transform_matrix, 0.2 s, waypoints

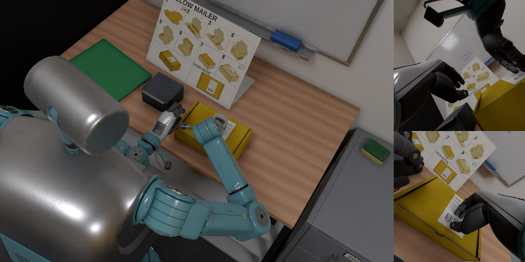R 506 -185 844, 6 6 -100, 99 -11 5, 21, tips 15 29 125, 21 63 125, 4 65 126. L 497 -55 886, 86 -7 -50, -50 4 -87, 16, tips 15 -31 124, 21 -62 125, 4 -62 125. Base. Camera -215 -419 1991, 51 21 -83, 44 -89 4
right matrix: 0.104 0.993 0.056 0.506 0.992 -0.107 0.061 -0.185 0.067 0.050 -0.997 0.844; gripper: 0.021; thumb: 0.015 0.029 0.125; index: 0.021 0.063 0.125; middle: 0.004 0.065 0.126
left matrix: -0.080 -0.497 0.864 0.497 -0.997 0.041 -0.069 -0.055 -0.001 -0.867 -0.499 0.886; gripper: 0.016; thumb: 0.015 -0.031 0.124; index: 0.021 -0.062 0.125; middle: 0.004 -0.062 0.125
base: 0.000 0.000 0.000

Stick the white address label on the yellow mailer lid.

right matrix: 0.120 0.991 0.057 0.506 0.990 -0.124 0.063 -0.207 0.070 0.048 -0.996 0.874; gripper: 0.051; thumb: 0.015 0.014 0.124; index: 0.021 0.079 0.125; middle: 0.005 0.080 0.125
left matrix: -0.080 -0.498 0.864 0.490 -0.997 0.041 -0.068 -0.045 -0.001 -0.866 -0.499 0.894; gripper: 0.044; thumb: 0.015 -0.017 0.124; index: 0.021 -0.077 0.125; middle: 0.004 -0.076 0.125
